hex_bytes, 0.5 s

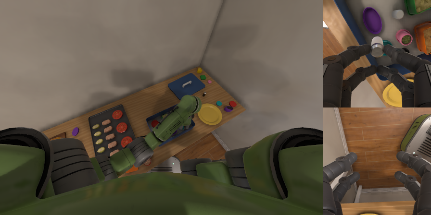R 542 692 11, 0 100 0, -89 0 -45, 61, tips 19 -38 146, 18 38 147, -18 38 146, -18 -38 147. L 130 665 253, 1 100 1, -4 -1 100, 17, tips 19 16 146, 18 -17 146, -18 -7 142, -18 7 143. Base. Head 0 60. Camera 818, 0 87 50, 100 0 0

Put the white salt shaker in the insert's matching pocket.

800800800800800800854800800800800800800800800800800800800C8A8C58037FE8147ACFBC800800800800800800800800800800800800800800800800800
